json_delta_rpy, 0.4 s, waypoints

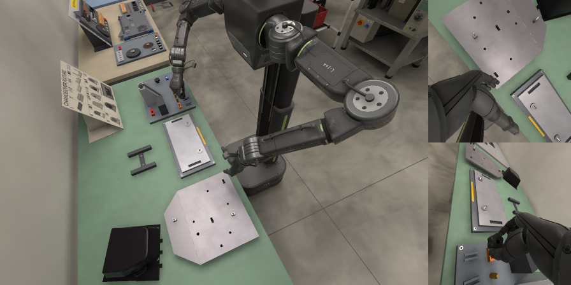R 390 -157 985, -1 0 -100, 64 77 -1, 15, tips 13 20 104, 13 57 105, 5 37 53, -8 34 48, -18 35 43. L 352 331 1021, 23 -84 -48, -17 -53 83, 81, tips 13 11 103, 17 -89 104, 3 -90 105, -11 -90 102, -24 -88 86. Base. Camera 469 699 1701, -13 -56 -82, -92 38 -11

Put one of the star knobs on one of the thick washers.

{"right": {"position": {"x": 9.8, "y": 115.8, "z": 4.1}, "rotation": {"roll": 0.1, "pitch": -0.5, "yaw": -1.5}, "grip": 0.00, "thumb": {"thumb_x": 1.1, "thumb_y": 13.4, "thumb_z": -3.4}, "index": {"index_x": 1.3, "index_y": -13.3, "index_z": -3.7}, "middle": {"middle_x": 0.0, "middle_y": 0.5, "middle_z": -0.4}, "ring": {"ring_x": -0.4, "ring_y": 1.9, "ring_z": -0.5}, "little": {"little_x": 0.0, "little_y": 0.9, "little_z": -0.7}}, "left": {"position": {"x": -0.6, "y": 0.1, "z": 0.1}, "thumb": {"thumb_x": -0.1, "thumb_y": -0.2, "thumb_z": 0.1}, "index": {"index_x": -0.1, "index_y": -0.1, "index_z": 0.2}, "middle": {"middle_x": 0.4, "middle_y": 0.5, "middle_z": -0.2}, "ring": {"ring_x": 0.4, "ring_y": 0.6, "ring_z": 0.4}}}
